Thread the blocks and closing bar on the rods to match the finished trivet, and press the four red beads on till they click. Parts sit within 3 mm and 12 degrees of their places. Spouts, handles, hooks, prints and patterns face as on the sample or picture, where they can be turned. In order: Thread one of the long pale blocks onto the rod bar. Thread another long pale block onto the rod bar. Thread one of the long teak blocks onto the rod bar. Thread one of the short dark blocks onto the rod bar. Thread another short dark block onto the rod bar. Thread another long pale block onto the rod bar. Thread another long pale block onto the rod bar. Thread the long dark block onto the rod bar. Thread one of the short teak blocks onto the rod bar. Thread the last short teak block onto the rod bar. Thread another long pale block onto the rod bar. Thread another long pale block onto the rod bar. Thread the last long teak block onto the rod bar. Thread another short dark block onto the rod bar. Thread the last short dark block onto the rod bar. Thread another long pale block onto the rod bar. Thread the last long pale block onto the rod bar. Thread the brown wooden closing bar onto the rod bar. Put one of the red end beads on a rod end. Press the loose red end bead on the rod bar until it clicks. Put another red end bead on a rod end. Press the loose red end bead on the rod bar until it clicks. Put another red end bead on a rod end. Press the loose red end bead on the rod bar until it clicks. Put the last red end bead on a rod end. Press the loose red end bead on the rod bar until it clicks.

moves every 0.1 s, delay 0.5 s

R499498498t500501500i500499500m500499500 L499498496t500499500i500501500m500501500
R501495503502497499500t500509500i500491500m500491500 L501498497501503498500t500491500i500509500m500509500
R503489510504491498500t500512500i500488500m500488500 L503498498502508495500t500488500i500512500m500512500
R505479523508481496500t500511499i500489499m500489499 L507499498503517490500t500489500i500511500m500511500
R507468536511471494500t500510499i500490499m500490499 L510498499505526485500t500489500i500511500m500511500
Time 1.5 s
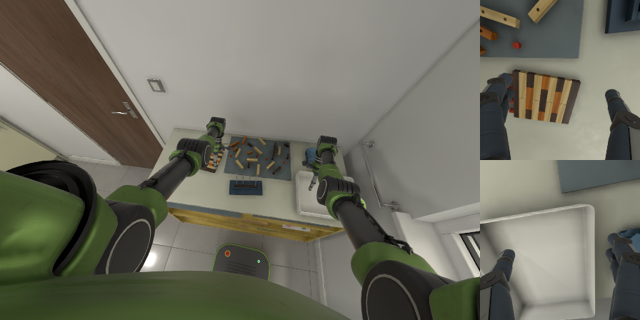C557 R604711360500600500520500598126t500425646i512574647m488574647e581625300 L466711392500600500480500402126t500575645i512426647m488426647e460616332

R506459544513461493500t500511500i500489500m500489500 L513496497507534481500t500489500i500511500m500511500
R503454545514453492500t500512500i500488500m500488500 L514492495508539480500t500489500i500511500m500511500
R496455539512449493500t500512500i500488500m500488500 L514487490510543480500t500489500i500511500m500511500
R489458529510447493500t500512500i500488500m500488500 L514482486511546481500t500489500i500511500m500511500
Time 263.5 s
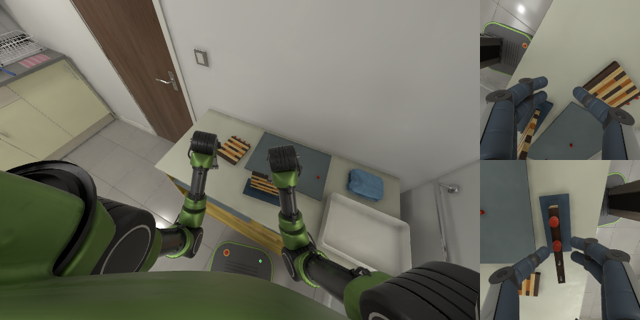C557 R537653330499600498466498406028t500477645i512522647m488522646e552654254 L470661354500600500494500600035t500527645i512475646m488475647e454656269

R500515499
R500517499t500497502
R499517498t500495503
R499517498t500492504
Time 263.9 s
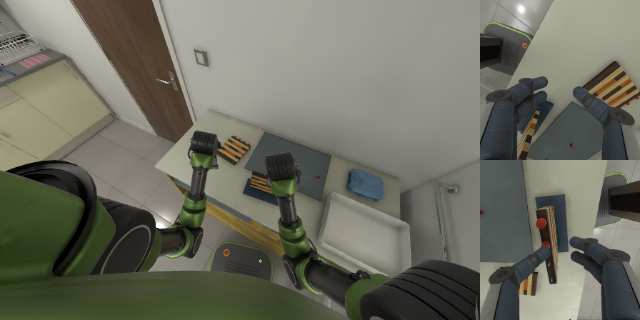C557 R536654328500600501466501406027t500478645i512522647m488522646e553655250 L470661355500600500494500600035t500527645i512475646m488475647e454656269

R499513498t500490505
R500507499t500489506
R500500499t500488506
R500495499t500489505
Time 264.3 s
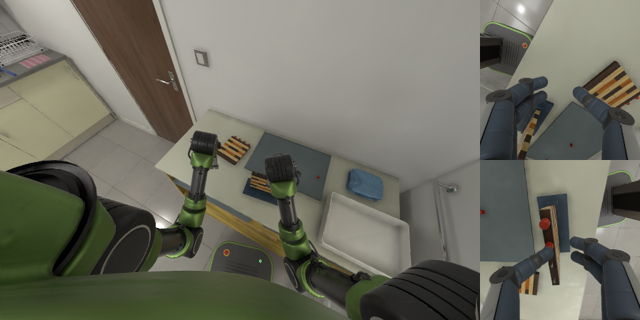C557 R536655329500600503466503406022t500483642i512522647m488522646e553655249 L470661355500600500494500600035t500527645i512475646m488475647e454656270

R499494499t500492503
R500495499
Rt500501500
Rt500505498
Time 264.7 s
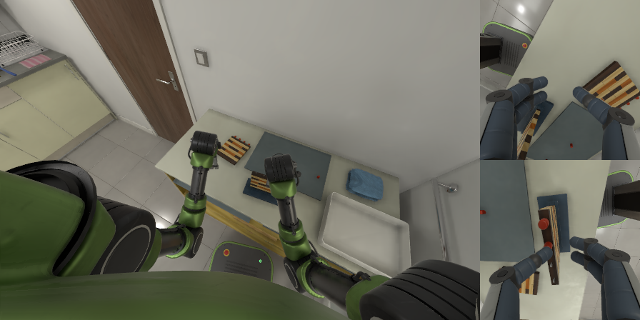C557 R536654328501600502466503406028t500477645i512522647m488522646e553655250 L470661355500600500494500600035t500527645i512475646m488475647e454656270

R500499498t500506497
Rt500505498
hold
R503497504
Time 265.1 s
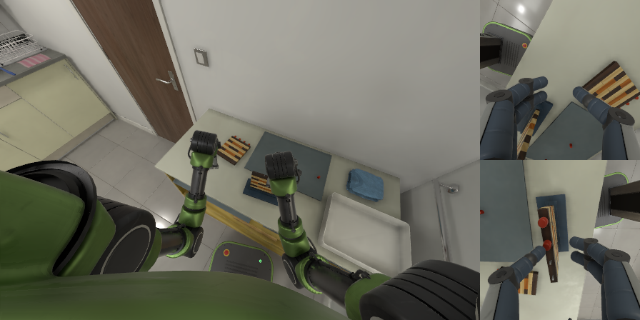C557 R536652327500600500466500406035t500470648i512522647m488522646e552655250 L470661354500600500494500600035t500527645i512475646m488475647e454656269

R508492512
R516489526500499500500
R525491541499499500500
R532501550499499500500
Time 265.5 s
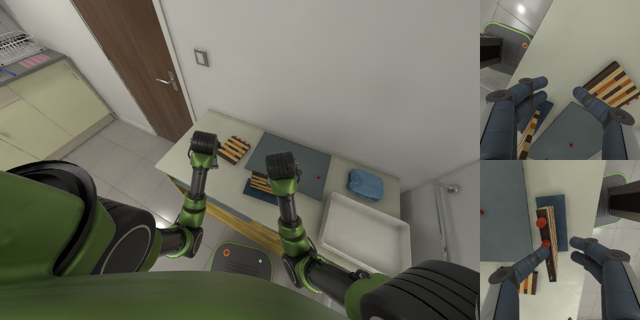C557 R536652327500600500466500406029t500477646i512522647m488522646e552655251 L470661354500600500494500600035t500527645i512475646m488475647e454656269

R535515553
R534528551
R532539547
R530546544
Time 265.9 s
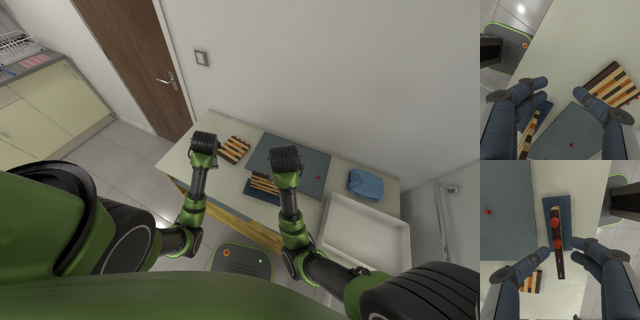C557 R540649336500600499467499406028t500477646i512522647m488522646e552653259 L470661355500600500494500600035t500527645i512475646m488475647e454656269

R528550541502499500500
R527551541
R527552540
R527552540
